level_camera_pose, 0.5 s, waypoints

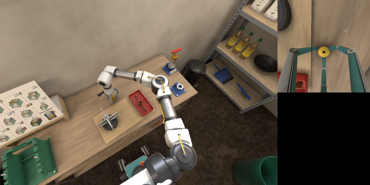R -222 981 463, 0 100 0, -17 0 99, 44, tips 0 -29 199, 24 14 200, -25 14 200. Camera 1000, 0 88 47, 100 0 0
R445745366500600500483500599044t500500500i500500500m500500500

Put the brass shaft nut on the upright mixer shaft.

R445746366500600500483500599021t500522494i472484490m526484491
